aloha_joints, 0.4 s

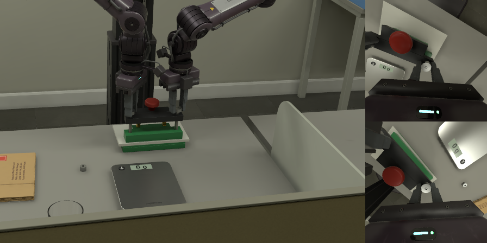R joints 86 22 -126 96 -53 -8 -71, 409 -99 128, 0 0 -100, 82 -58 0, 23. L joints 57 20 -86 85 -78 -30 171, 408 41 128, -1 0 -100, -34 94 0, 24. Torso joints 870. Base. Camera 1964 -413 917, -85 26 -46, 26 96 7
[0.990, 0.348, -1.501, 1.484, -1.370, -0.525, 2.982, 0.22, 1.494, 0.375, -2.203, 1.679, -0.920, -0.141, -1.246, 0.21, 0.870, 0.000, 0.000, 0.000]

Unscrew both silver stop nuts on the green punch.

[0.991, 0.348, -1.502, 1.485, -1.368, -0.529, 2.979, 0.36, 1.495, 0.376, -2.202, 1.680, -0.921, -0.140, -1.247, 0.30, 0.870, 0.000, 0.000, 0.000]
